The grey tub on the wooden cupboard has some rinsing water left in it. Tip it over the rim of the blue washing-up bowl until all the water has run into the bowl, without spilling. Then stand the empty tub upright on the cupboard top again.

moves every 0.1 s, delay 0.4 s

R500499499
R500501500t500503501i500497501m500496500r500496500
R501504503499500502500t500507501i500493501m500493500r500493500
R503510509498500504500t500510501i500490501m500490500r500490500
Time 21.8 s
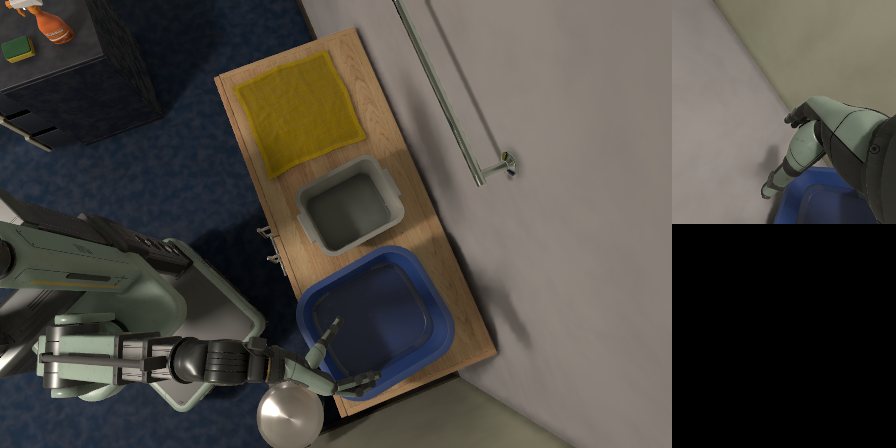C581 R509714228578536551557492418096t515488623i521606624m504606625r487607622e431715222

R506516516497501506500t500511500i500490500m500490500r500490500
R508524524496501508500t500510500i500490500m500489500r500490500
R508531532494502511500t500510500i500490500m500489500r500490500
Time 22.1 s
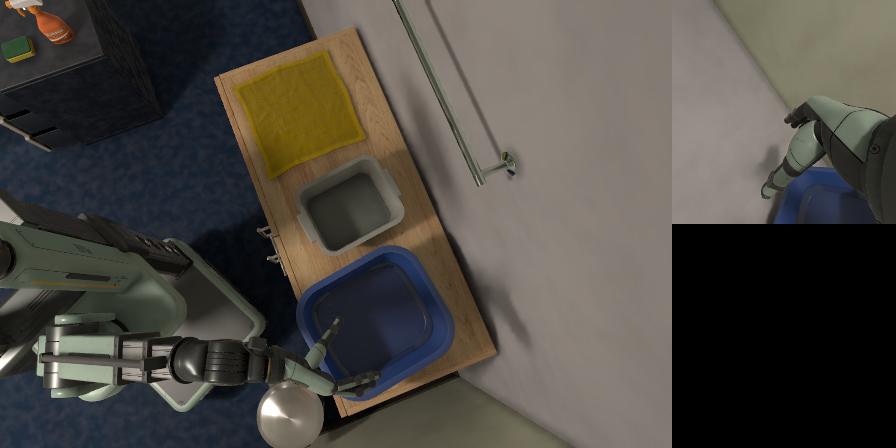C581 R509714228578536551557492418096t515488623i521605624m504605625r487606622e431715222

R508537540492503513500t500506500i500490500m500489500r500490500
R506541545490504514500t500506500i500496500m500495500r500495500
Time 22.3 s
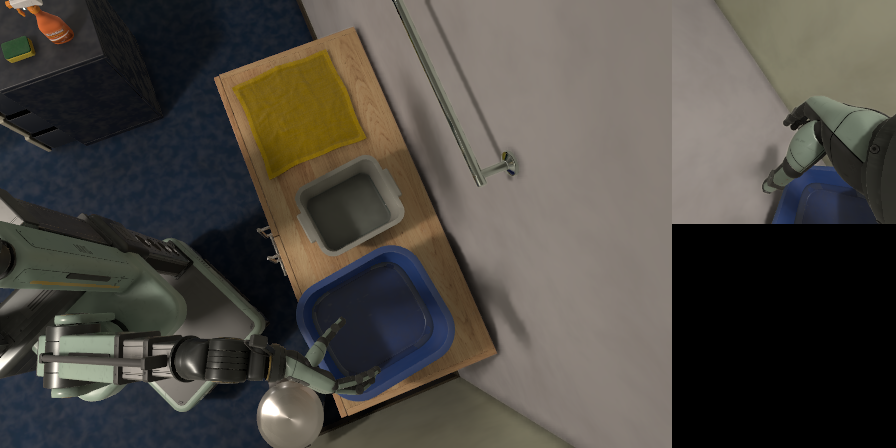C581 R509715229577538550557492418088t515495624i521598626m504599625r488599622e432715223

R504543548488505514500t500505500i500497500m500497500r500496500
R501543550487505513500t500506500i500497500
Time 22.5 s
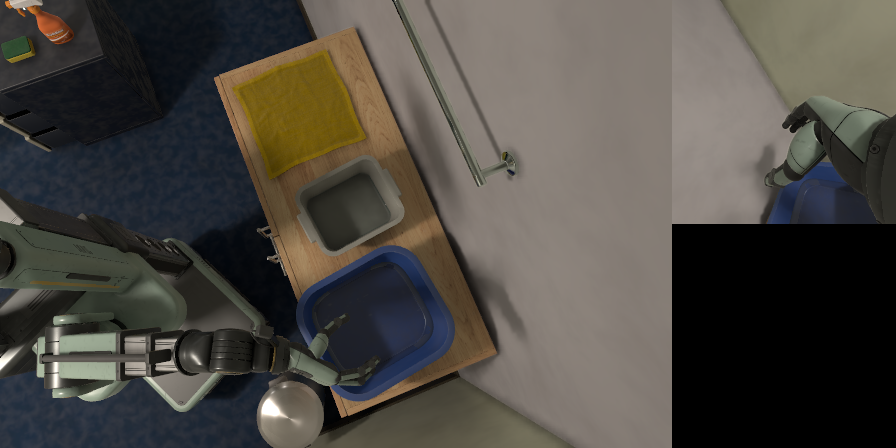C581 R510719232576542549557493418075t515502624i521591625m504592625r488593622e433716227

R498542551486506512500t501518498i500489499m500494499
R495541552485506510500t500502500i500499500m500499500
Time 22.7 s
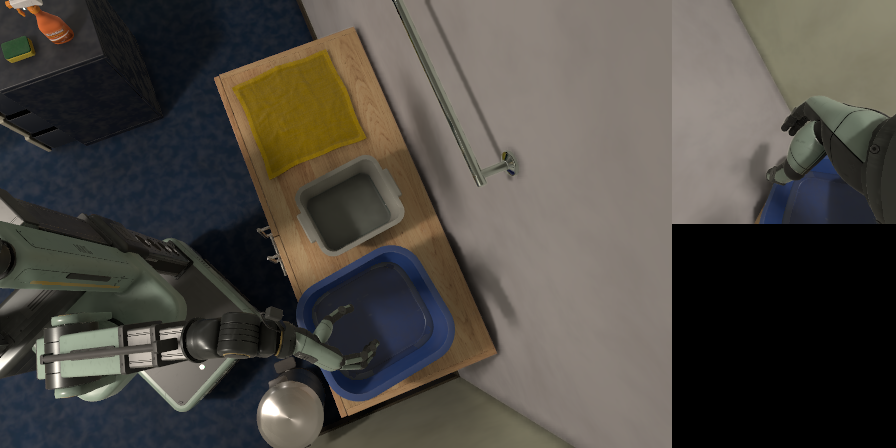C581 R511725239574549546556494417063t515507624i521585626m504585625r488586622e436718233

R493541552484507509500t500496500i500503500
R490541552484507507500
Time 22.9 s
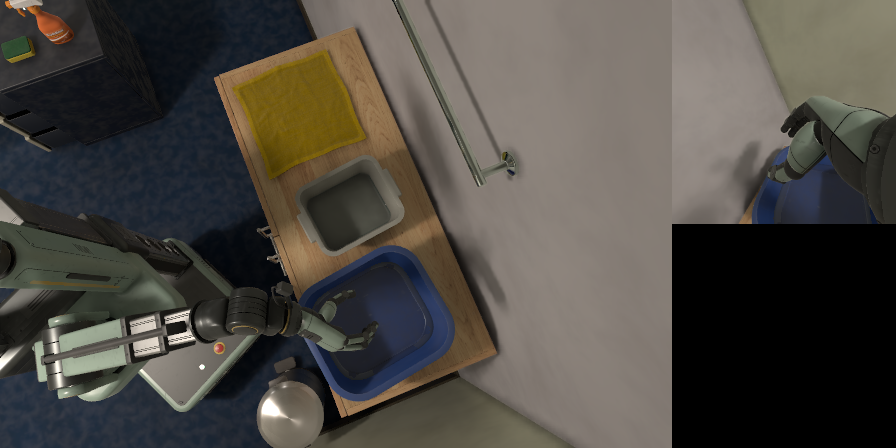C581 R512733246571558541554492416058t515510624i521583626m504583625r488584622e438720242

R489542551483507506500
R488544549483506505500
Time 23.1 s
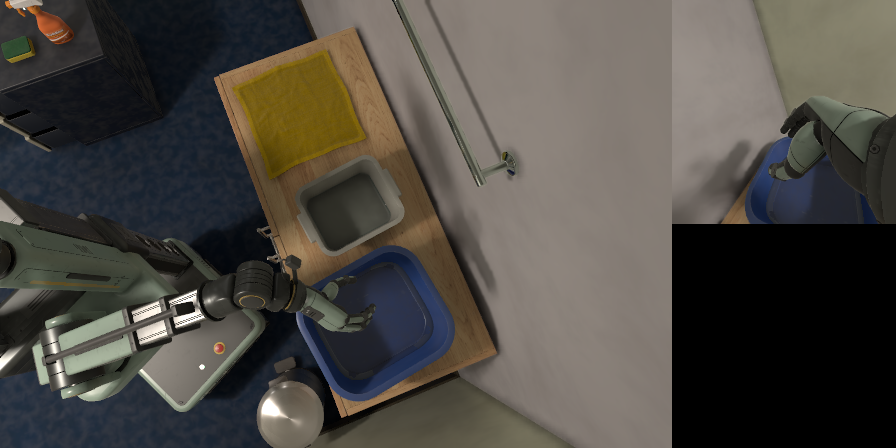C581 R512741255568566533552489415049t515516624i521579625m504581625r488582622e440724252

R489548544484505505500
R491551537485504505500
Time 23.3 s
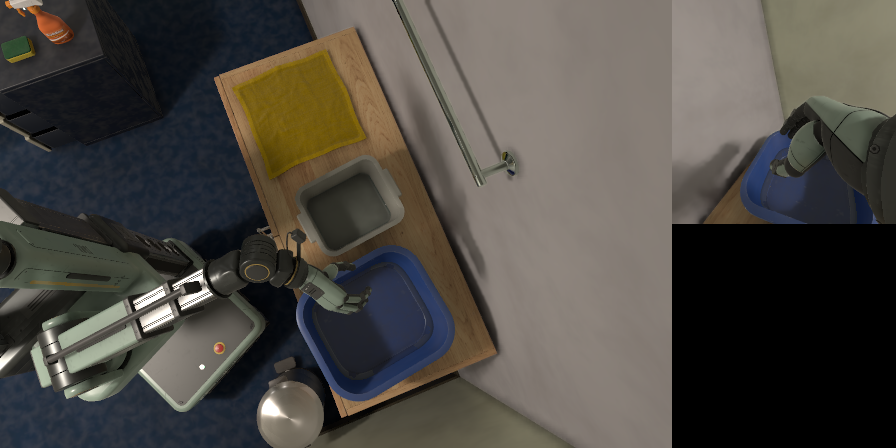C581 R511748263565572524549484414049t515516624i521580625m504581625r488582622e441728263

R495549527488502505500
R498544517491501504500
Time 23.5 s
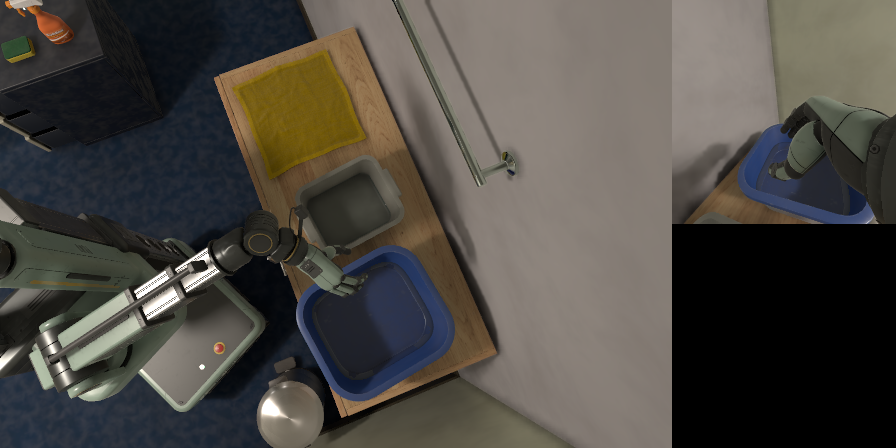C581 R509755272564576514546477414054t515513624i521581625m504581625r488582622e441733274

R500534509494501504500
R501524503
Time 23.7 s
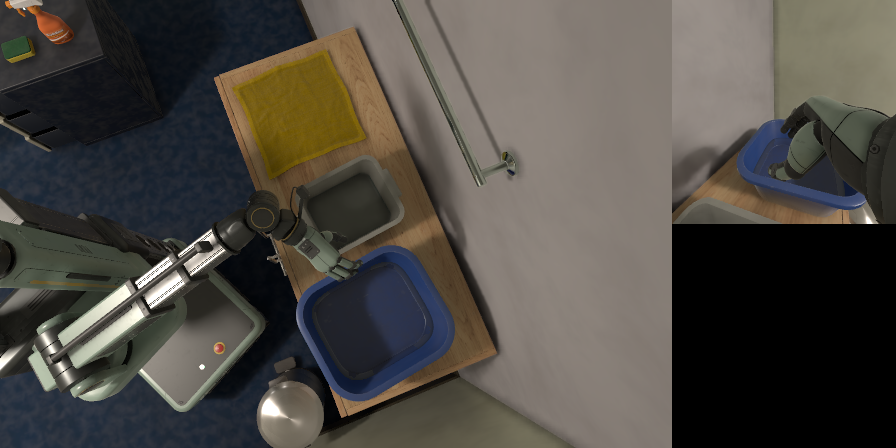C581 R507763279562578504544470415054t515512624i521582625m504582625r488582622e441740284

R501514501498500503500
hold
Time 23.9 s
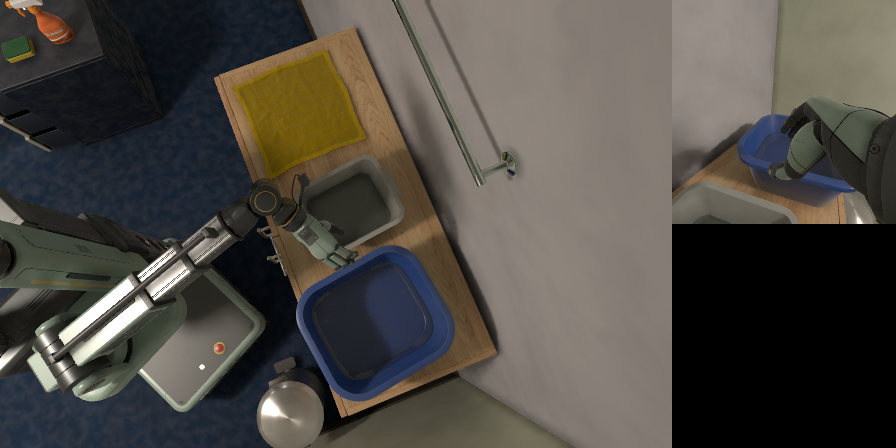C581 R505772285560580496543464417054t515512624i521582625m504582625r488582622e441747292

hold
hold
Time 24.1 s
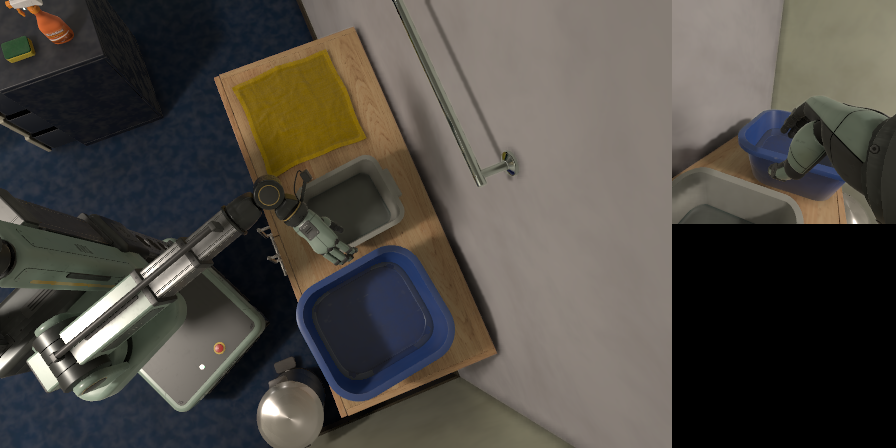C581 R505778287558581493543461419054t515512624i521582625m504582625r488582622e442753295

hold
hold
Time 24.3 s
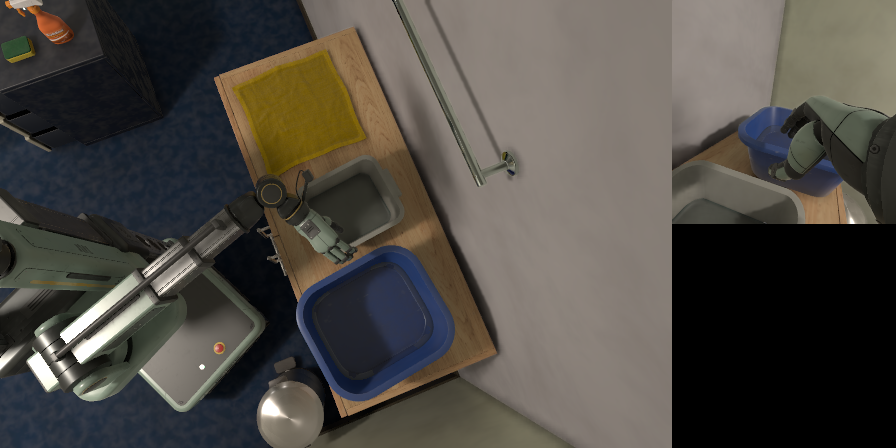C581 R505782287557582491544461419054t515512624i521582625m504582625r488582622e442756296

hold
R500499498
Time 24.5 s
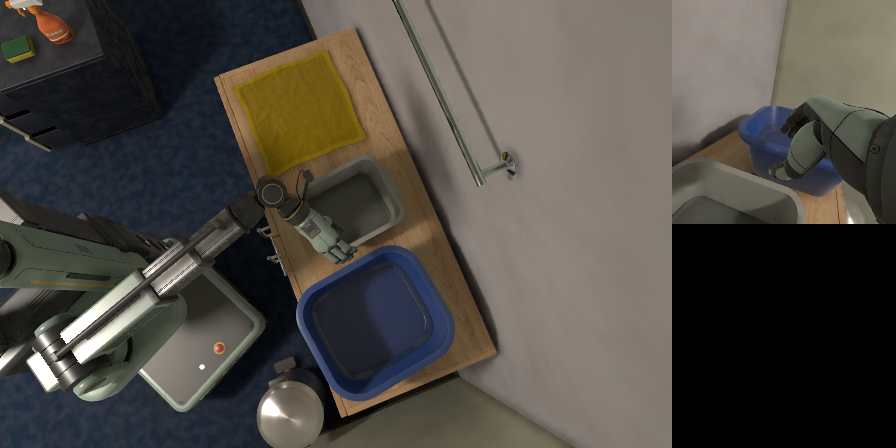C581 R505782287556582491544461419054t515512624i521582625m504582625r488582622e442756296

R501498497
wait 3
R500500499t500501500
R501503500t500504500i500496500m500496500r500496500
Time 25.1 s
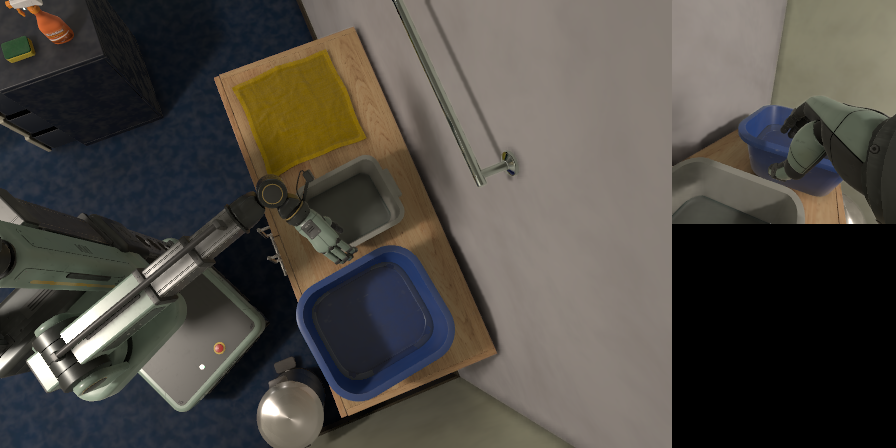C581 R505782287556582491544461419054t515512624i521582625m504582625r488582622e443756295

R503508501t500506500i500495500m500495500r500495500
R508516505i500495500m500495500r500495500
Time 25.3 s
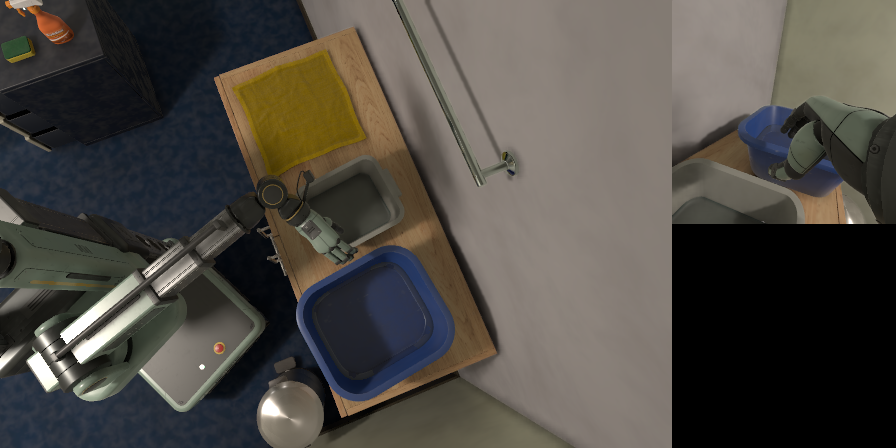C581 R506782287556582491544461419054t515512624i521582625m504582625r488582622e443755295

R512524508t500504500i500495500m500495500r500495500
R516532510t500503500i500495500m500495500r500495500
R518537510t500503500r500496500
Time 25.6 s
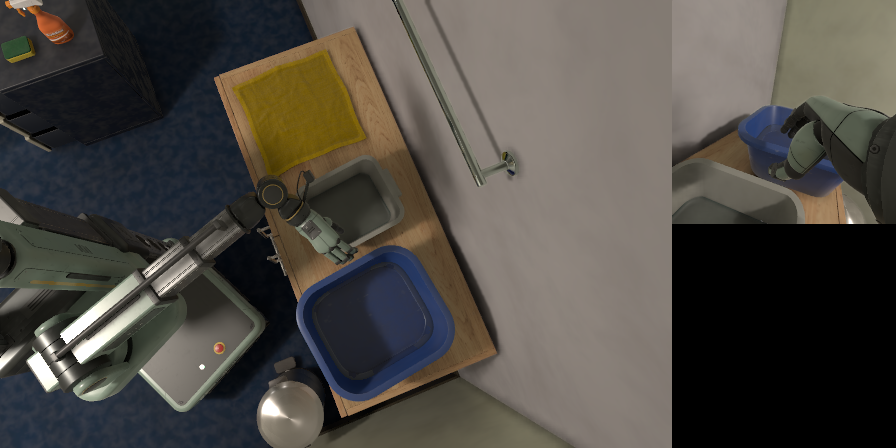C581 R506782287556582491544461419052t515514624i521581625m504581625r488581622e443756295

R519539509t500504500i500497500m500499500
R518538509t501516497i500491498m500496499
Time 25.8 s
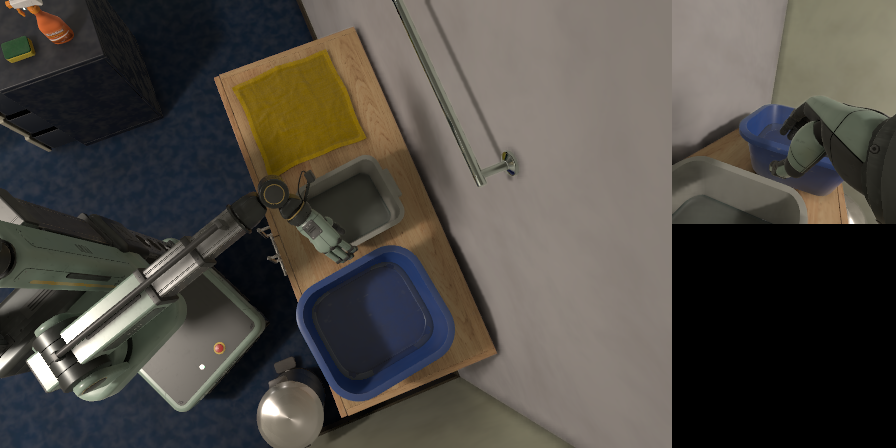C581 R506784288556582491545461419044t515517624i521577625m504577625r488578622e444758296

R516534507t500501500i500499500m500499500
R514530506i500502500
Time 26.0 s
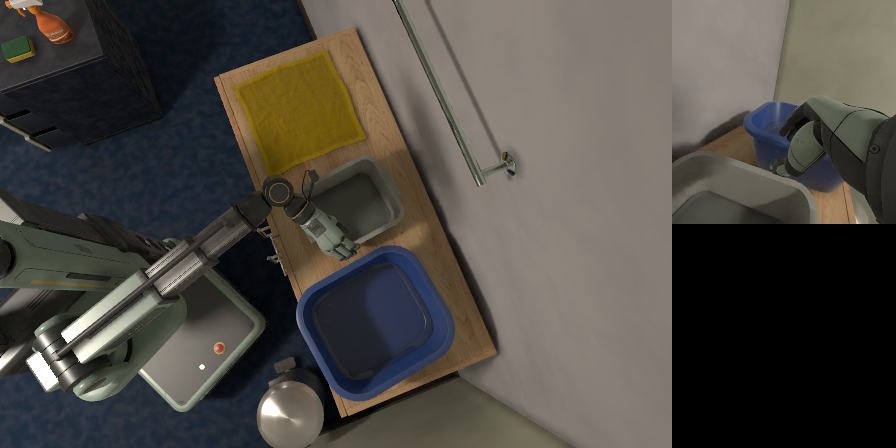C581 R509789290556582491544461419040t515519624i521574625m504574625r488575622e446762298

R512526505m500502500
R510522505m500501500
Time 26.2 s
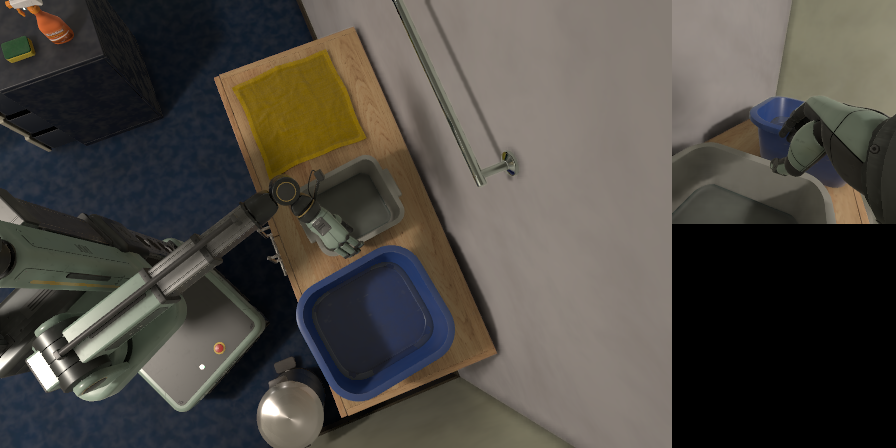C581 R512796291556582491544461419036t515521624i521572625m504572625r488573622e449767300

R506517506
R502512508501500500500
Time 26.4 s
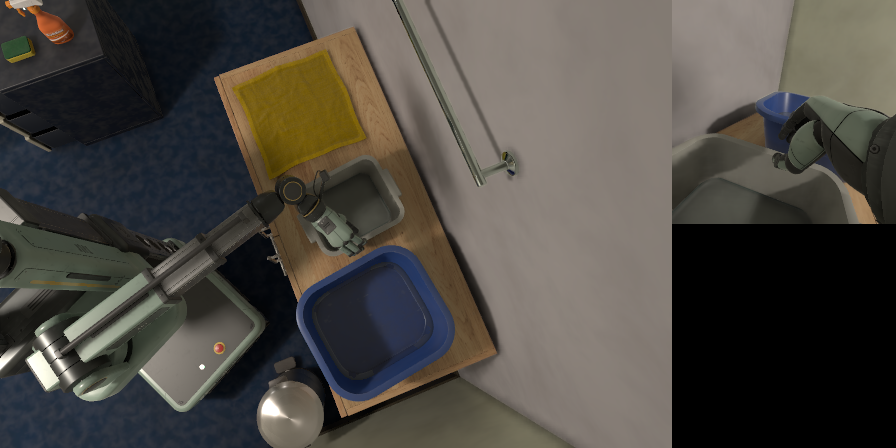C581 R515802293556582491544461419024t516529623i521567624m504570625r488573622e452773302

R497507510503500501500
R495504511505500502500i500498500
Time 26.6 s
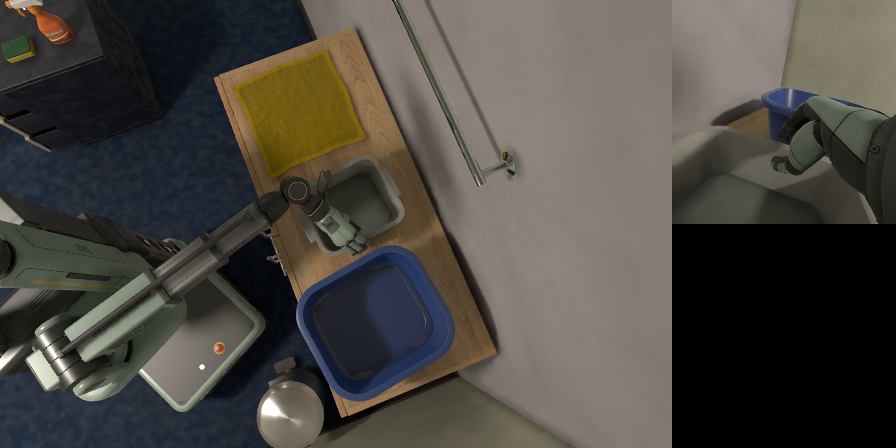C581 R517807294556582491544461419033t515523624i521571625m504571625r488572622e454777303

R495502510507500504500i500496500
R496502508508499505500i500493500
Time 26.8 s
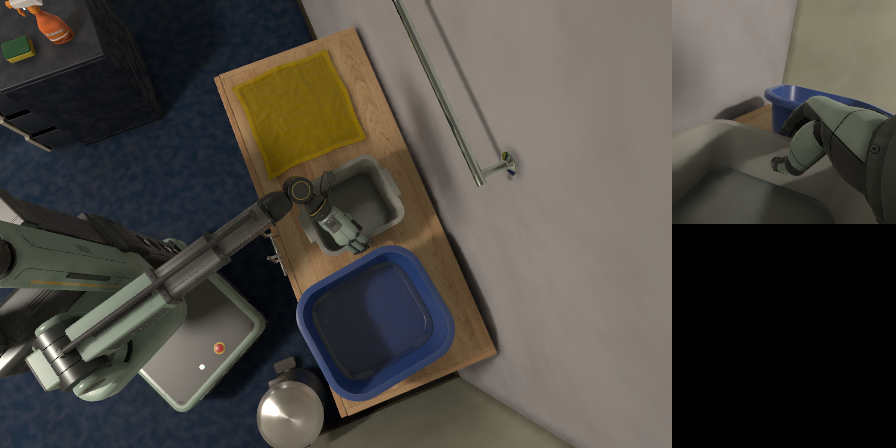C581 R518810295556582491544461419035t515522624i521573625m504572625r488572622e455779304

R497502507509499505500i500489499
R497502505509499505500i499487499
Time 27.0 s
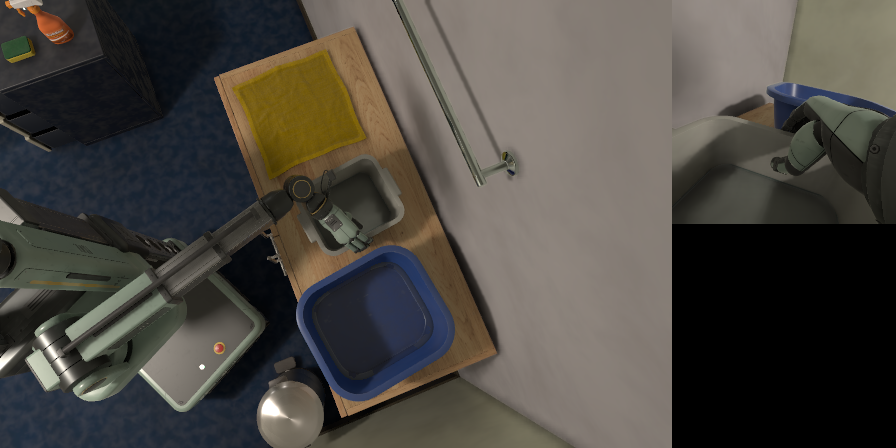C581 R518812297556582492544461419036t515522624i521575625m504572625r488572622e455781305

R497501505509500505500i499486499
R497501504509500505500i499485499
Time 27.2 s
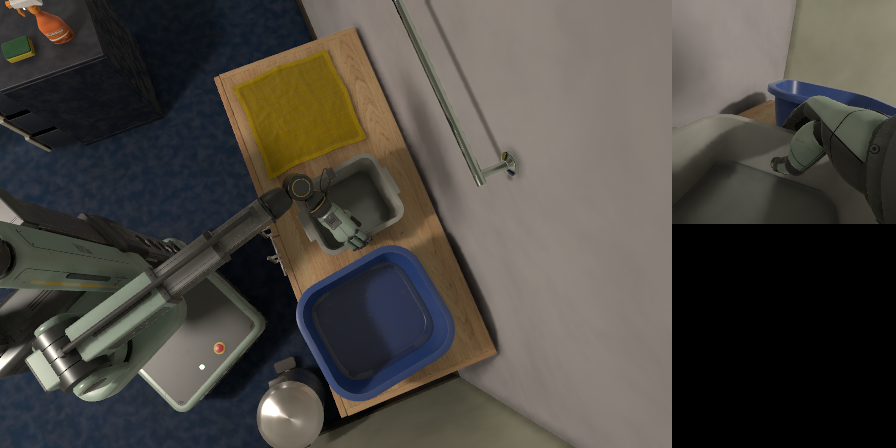C581 R517812298555583494544465418038t515522624i521579626m504572625r488572622e455780306

R498502504509500505500i499484498
R498502503509499505500i499485498
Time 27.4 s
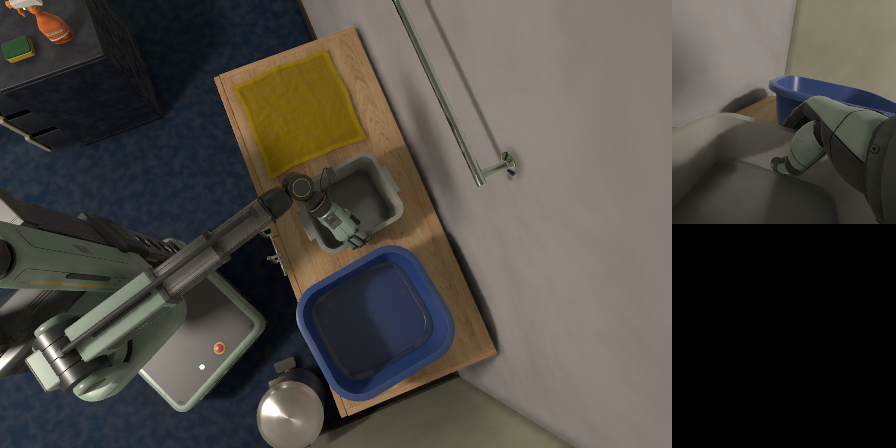C581 R517813299553585498546470416039t515522624i522580626m504572625r488573622e455778305

R498501502509500505500i499491498
R498500501509500505500i499496499
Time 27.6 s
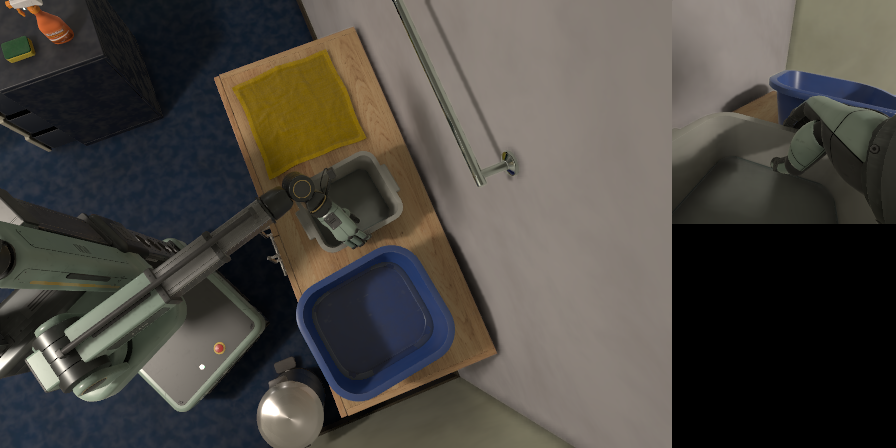C581 R516813300551586502546475415038t515522624i522578626m504572625r488572622e456776305

R498499502509500505500i499498500
R499500502509500505500i499501500
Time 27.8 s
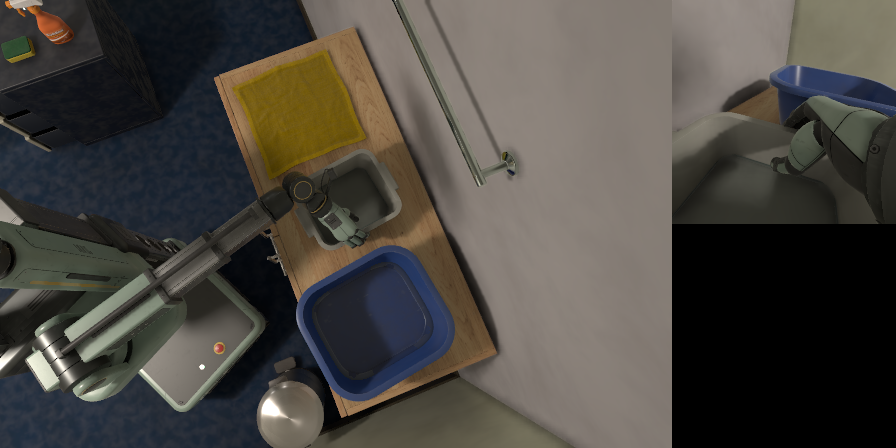C581 R516813301548587507547481414034t515522624i521570625m504572625r488572622e456775304

R499500501509500505500i500502500
R499500501509500505500i500503500
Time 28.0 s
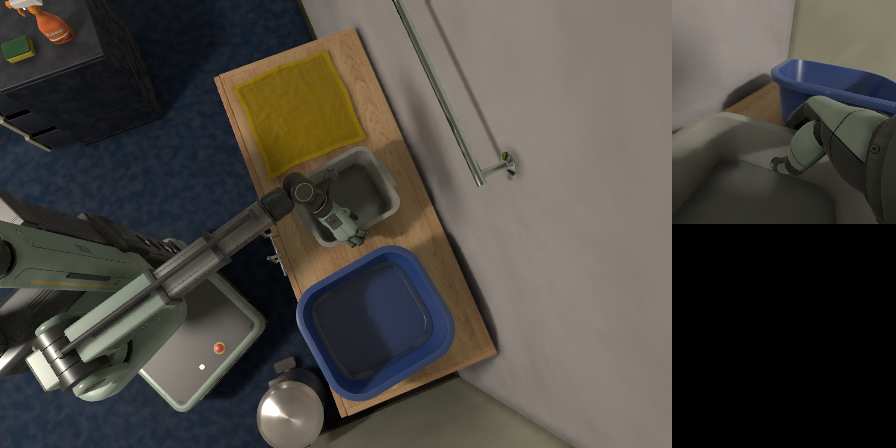C581 R516813302546588511548486413031t515522624i521565624m504572625r488572622e456774303

R499499501509500505500i501503501
R499499501509500505500i501504501
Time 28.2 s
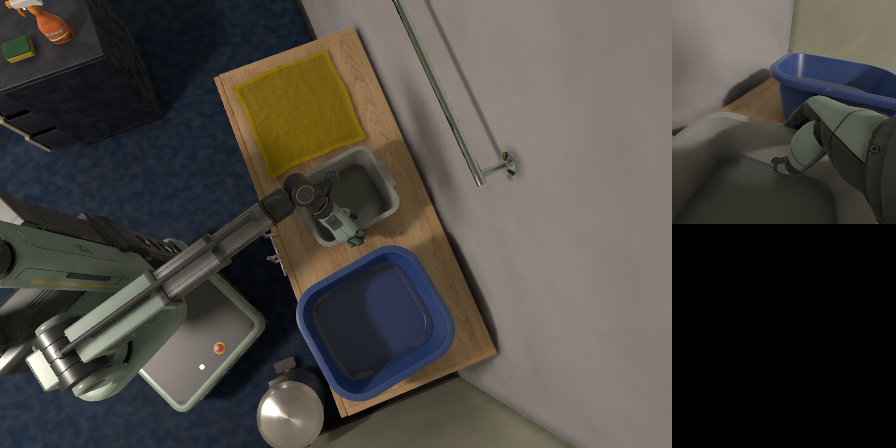C581 R515814303544589515548492413031t515522624i520564624m504572625r488572622e457772302

R499499501509500504500i501504500
R498500501509500504500i500503500
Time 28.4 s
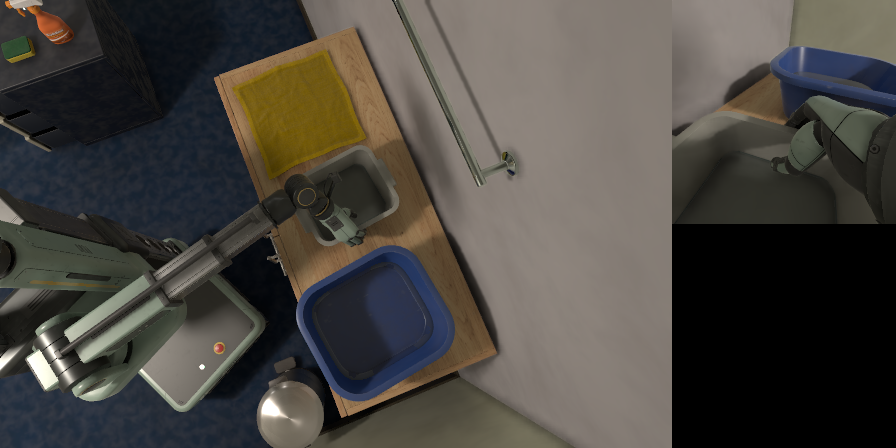C581 R515814303541589520548498412032t515522624i520566624m504572625r488572622e458771300

R498500501508500504500
R498500501508500505500
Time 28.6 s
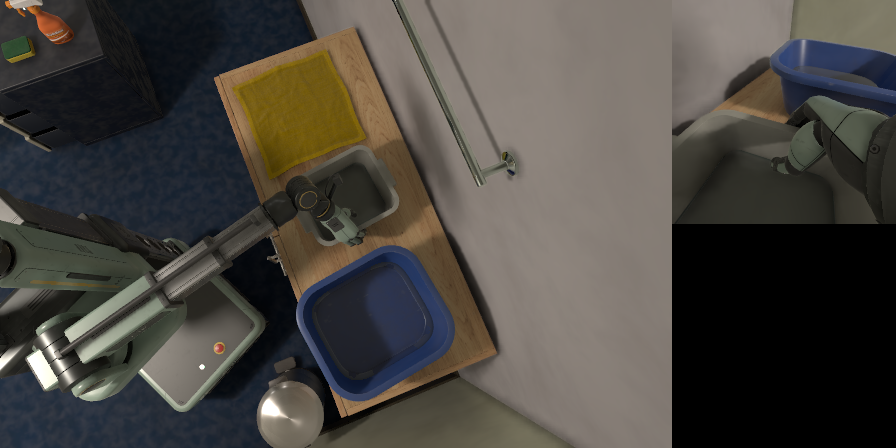C581 R515814304538589525548504412032t515522624i520568625m504572625r488572622e459769299

R499500501508500505500
R498501502509500505500
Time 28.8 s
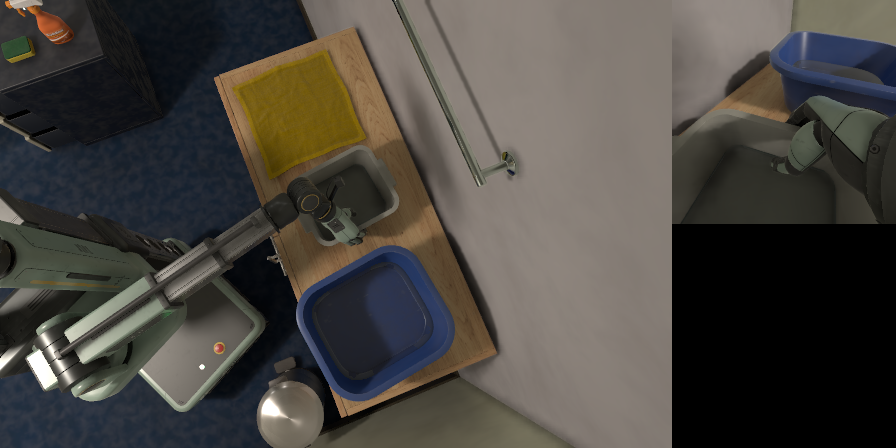C581 R514814304536589529548509413034t515522624i521570625m504572625r488572622e459768297

R498501503509500505500
R498501504509500505500
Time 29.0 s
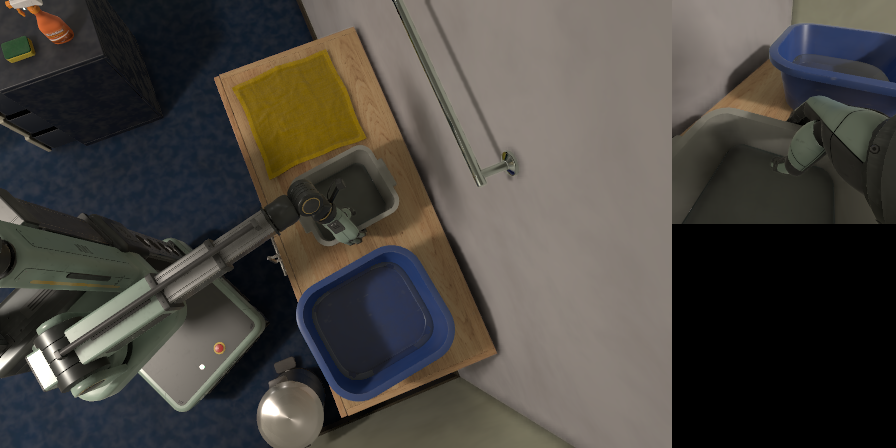C581 R514814305534588533547515413035t515522624i521572625m504572625r488573622e460767296

R497502505509500505500
R497503506509500504500r500498500
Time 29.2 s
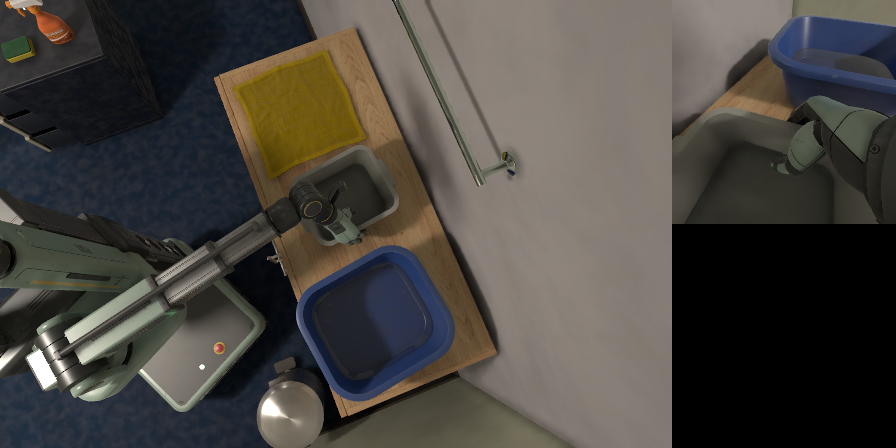C581 R514814305531587537547520414035t515522624i521572625m504573625r488573622e461767294

R499507502507500503500
R501511497505500502500m499498501
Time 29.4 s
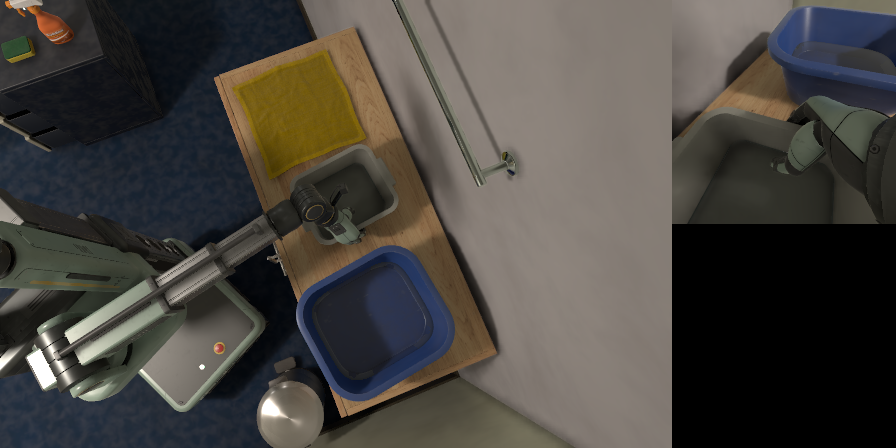C581 R513814306529586541546525415035t515522624i521572625m504573625r488573622e462766293

R504512493r499498500
R505508490m500499500r499499500
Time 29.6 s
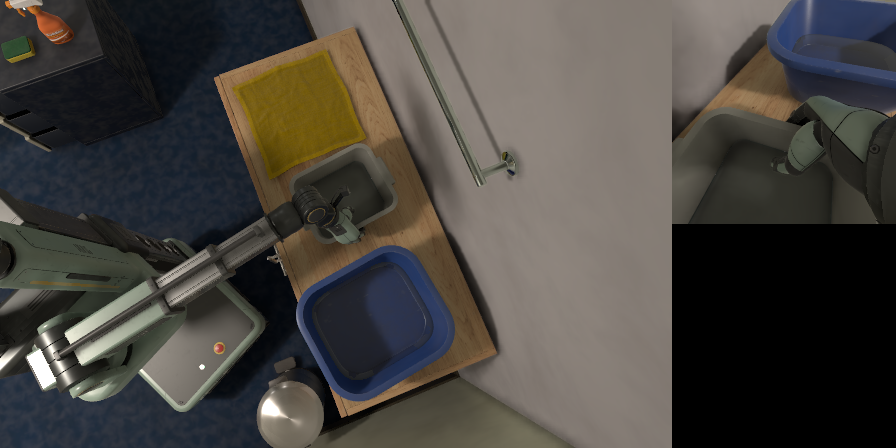C581 R513814306527585545545530416035t515522624i521572625m504573625r488574622e463765292

Rm500501500r500501500
hold
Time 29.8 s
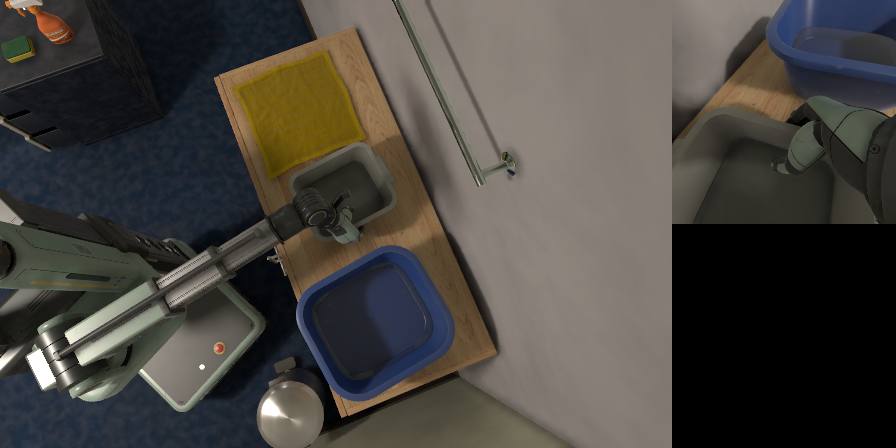C581 R513814307525583549545535418035t515522624i521572625m504572625r488573621e463765290

Rm500501500
hold
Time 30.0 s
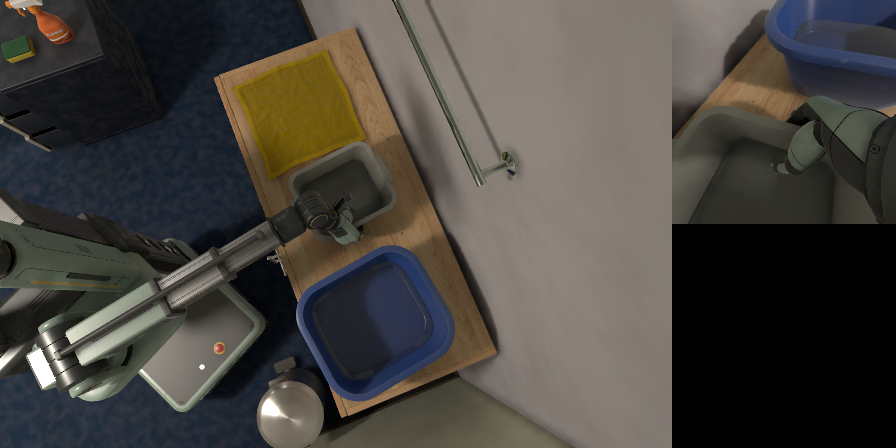C581 R513817307524583551545537418034t515522624i521572625m504571626r488571622e464767289

hold
Rt500503500i500497500m500496500r500496500
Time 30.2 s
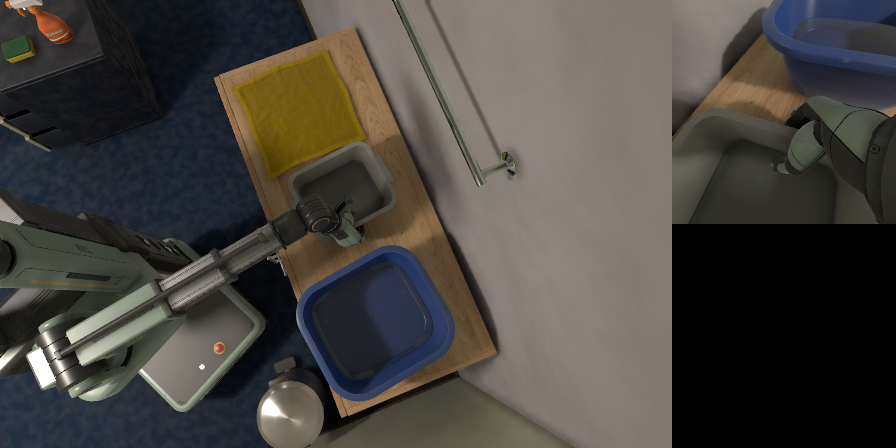C581 R514818305524583551544537419034t515522624i521572625m504571625r487571622e464768288

Rt500504500i500496500m500495500r500495500
Rt500504500i500496500m500495500r500495500
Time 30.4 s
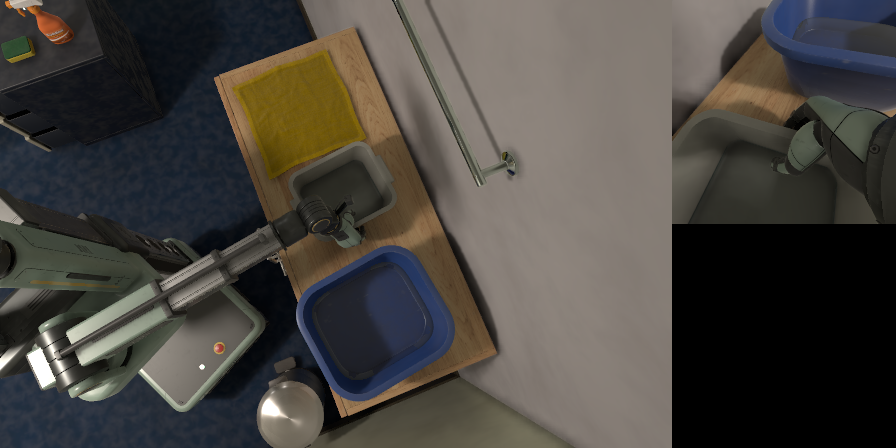C581 R514818305524583551544537419035t515522624i521572625m504572626r488572622e464768287

Rt500504500i500496500m500494500r500495500
Rt500503500i500496500m500495500r500495500
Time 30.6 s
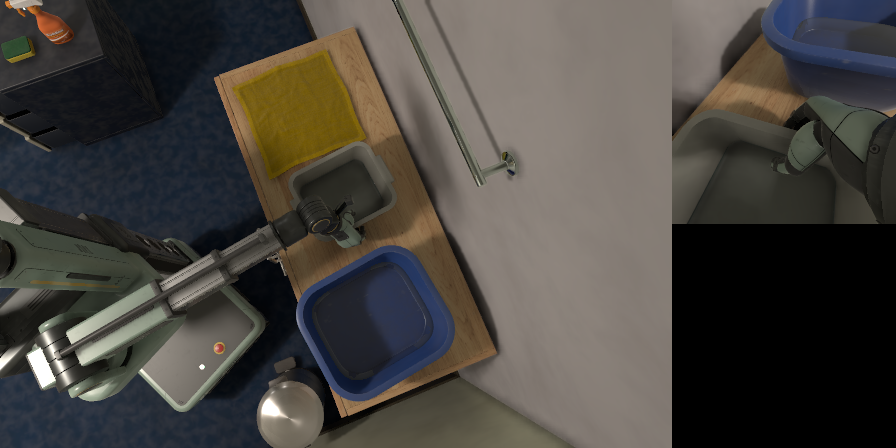C581 R514818305524583551544537418035t515522624i521572625m504572625r488572622e464768287

Rt500503500i500496500m500494500r500495500
Rt499504500i500495500m500494500r500495500
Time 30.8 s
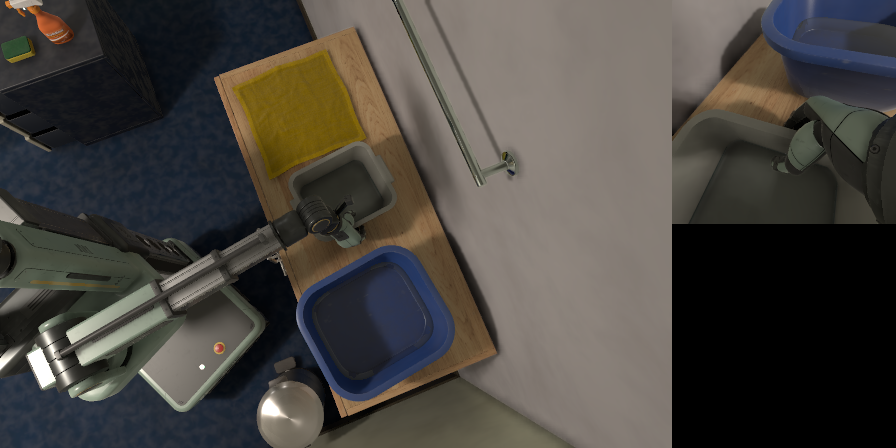C581 R514818305524583551544537418030t515524624i521570625m504569625r488569622e464768287

Ri500495500m500494500r500495500
Rt500504500i500495500m500497500r500495500
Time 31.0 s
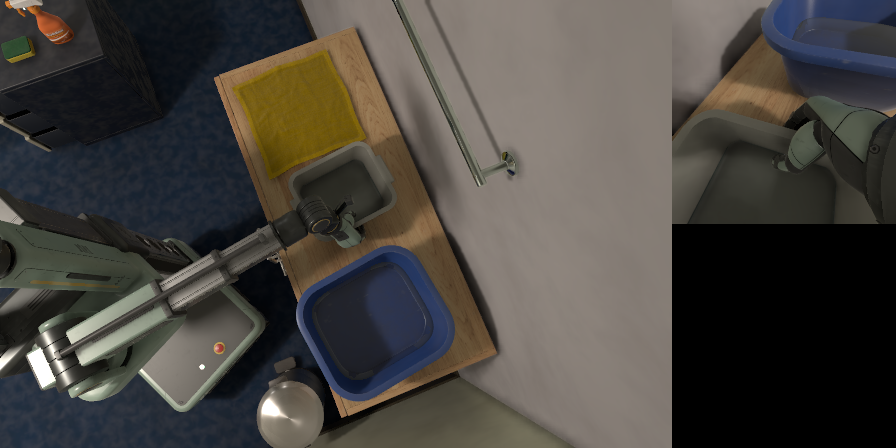C581 R514818305524583551544537418025t515527624i521567625m504566626r488566622e464768287

R500499499t500504500i500495500m500500499r500500499
Rt500504500i500495500r500501500
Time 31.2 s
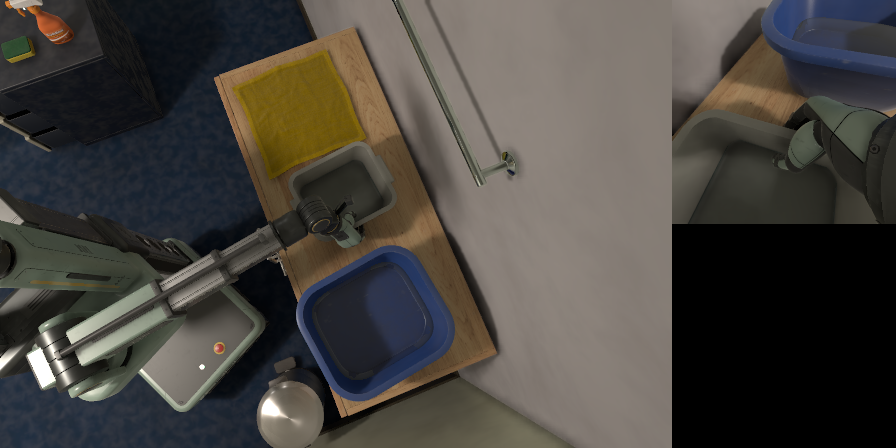C581 R514818305524583551544537418020t516528624i521565625m504562626r488563622e464768287

Rt500504500i500495500r500501500
Rt500504500i500495500
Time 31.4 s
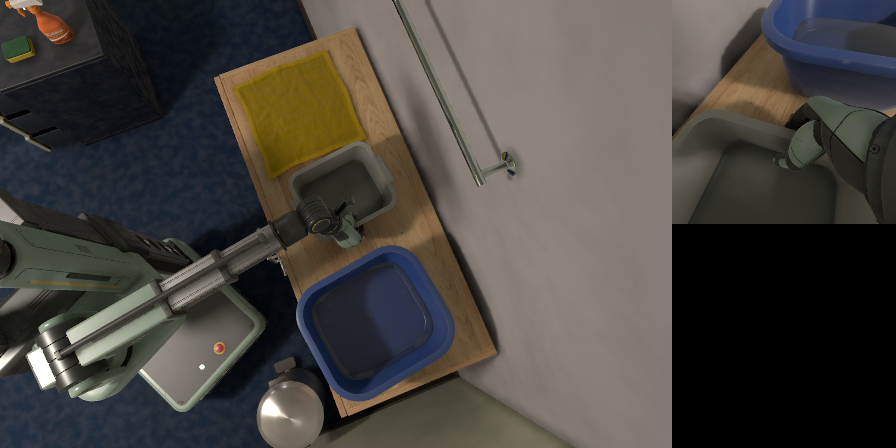C581 R514818305524583551544537418014t515531624i521561625m504559626r488560622e464768287

Rt500504500i500500499
Rt500504500i500501499
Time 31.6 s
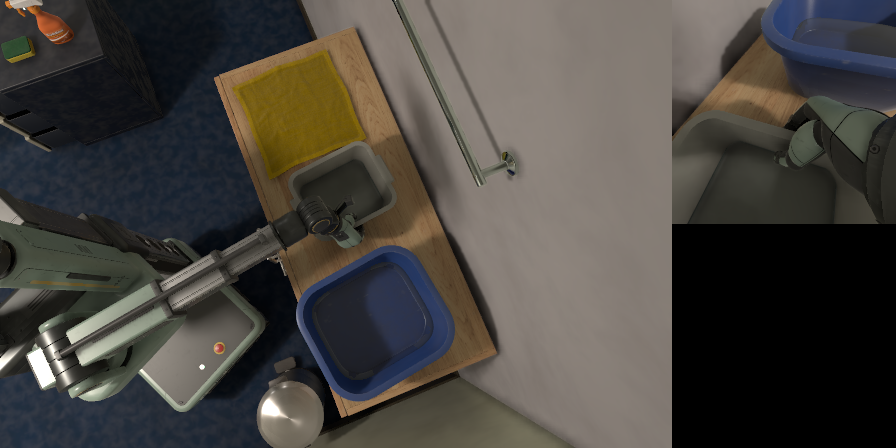C581 R514818305524583551544537418010t515533624i521559625m504559626r487559622e464768287

Rt500504500
Rt500504500
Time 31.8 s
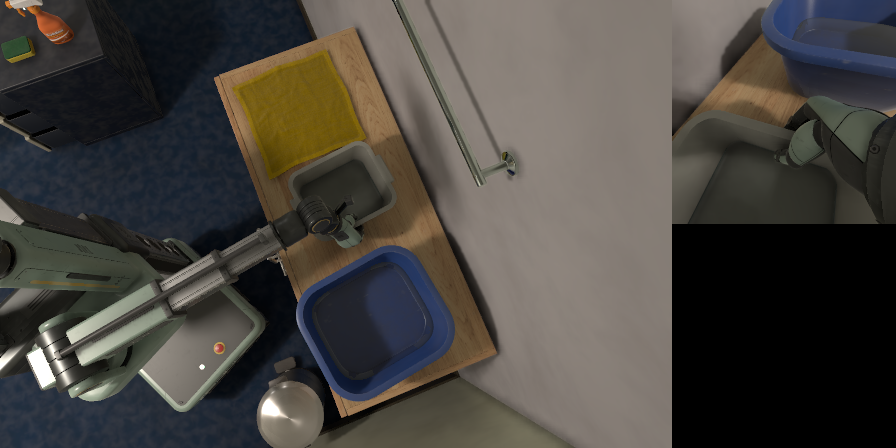C581 R514818305524583551544537418007t515535624i521556626m504559625r487560622e464768287

Rt501513495i499492498m501496499r500498499
Rt503527486i499484493m501492496r500495498
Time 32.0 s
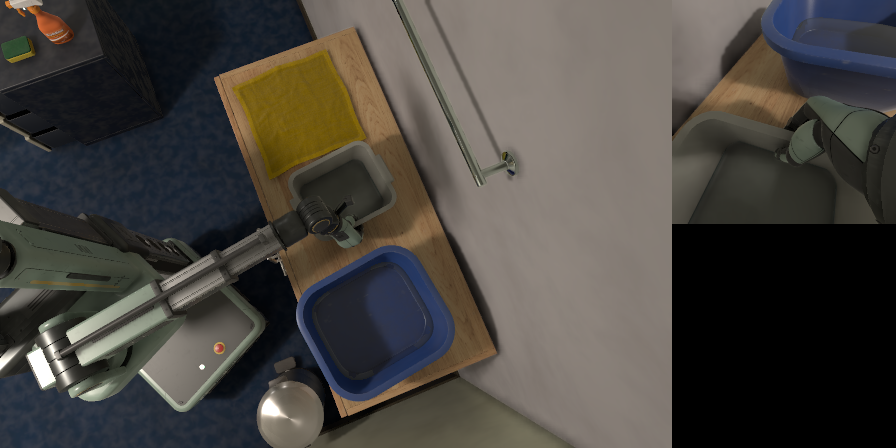C581 R514818305524583551544537418004t515538624i521555626m504559625r487560622e465768287

Rt506537477i499478489m501489495r501494498
R500497498
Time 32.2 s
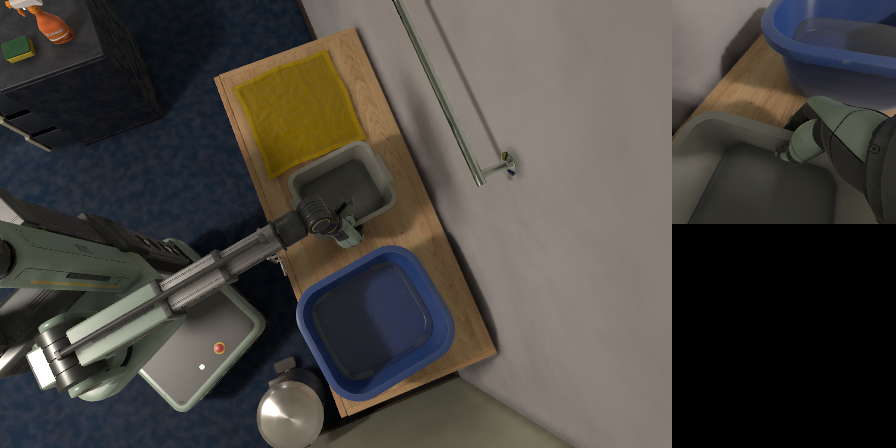C581 R514818305524583551544537418003t515539625i521556625m504559625r487560622e464768287

R500493498i499479489m500490495
R500486498
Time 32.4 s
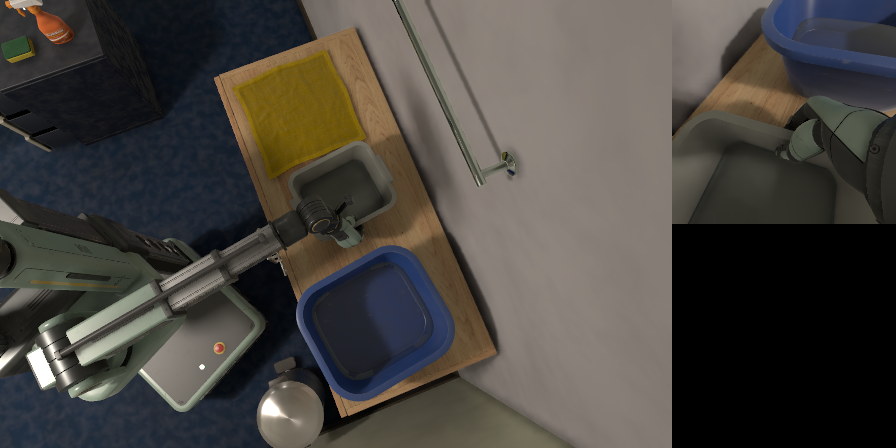C581 R514818305524583551544537419001t515541624i521556625m504559625r487560622e464768287

R500476498
R500468498501500501500
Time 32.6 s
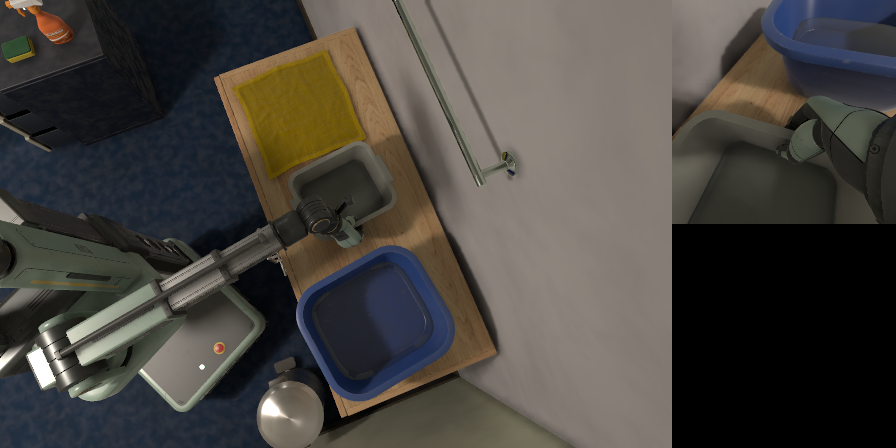C581 R514818305524583551544537418000t515543623i521554625m504557624r487559621e464768287

R500461498
R500452496
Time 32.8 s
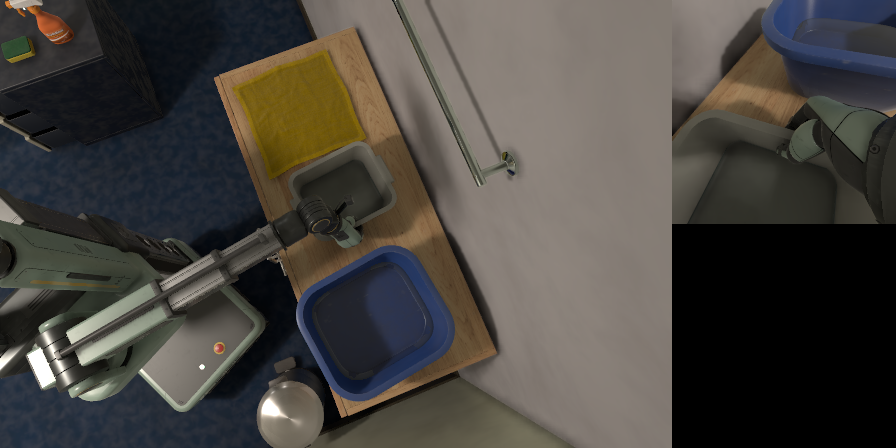C581 R514818305524583551545537418000t515543623i520554625m504557624r488559621e464768287

R500445494503499501500
R501438491
